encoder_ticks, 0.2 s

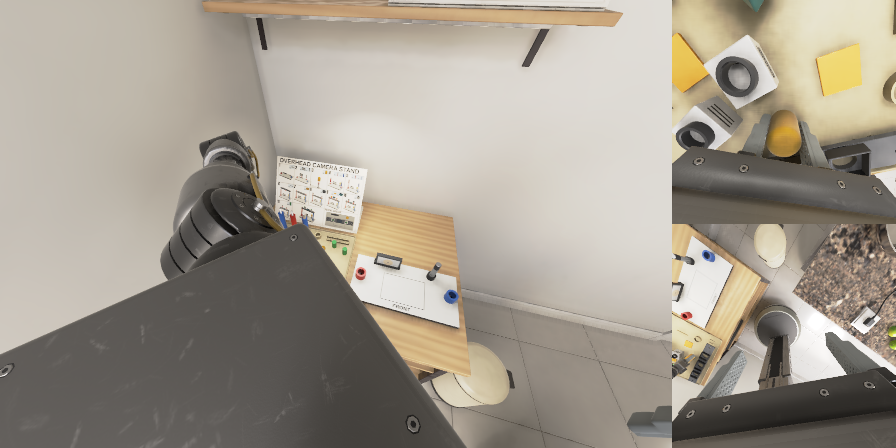R joints 128 28 -92 137 -75 35 -156, 352 -160 536, 0 0 -100, 0 -100 0, 110. L joints 39 77 -122 101 -9 -22 -67, 151 535 23, 0 0 -100, 22 -98 0, 38. Torso joints 920. Base. Head 58 49. Camera 92 67 834, 35 56 -75, 85 -53 0
3506,2361,1007,3605,1200,2442,270,110,2497,2921,663,3200,1948,1802,1282,38,920,0,0,2048,2705,2601

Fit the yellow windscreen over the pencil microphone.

3506,2361,1007,3604,1200,2442,269,110,2498,2921,663,3198,1946,1807,1282,33,920,0,0,2048,2704,2601
